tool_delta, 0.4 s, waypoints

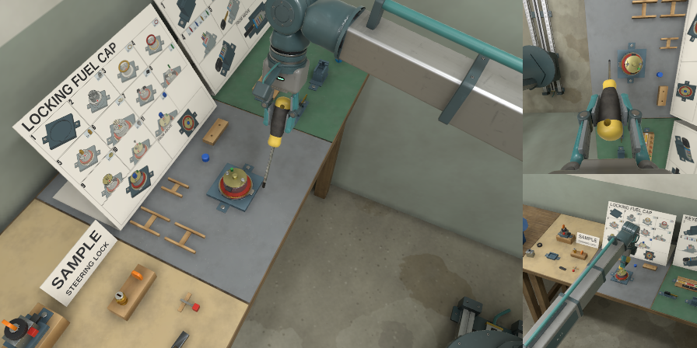R 39 616 569, -6 98 -16, -90 1 43, 32. Base. Camera 828, 1 81 58, 100 -1 0

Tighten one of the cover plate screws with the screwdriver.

R564529505493445416488 B500500500
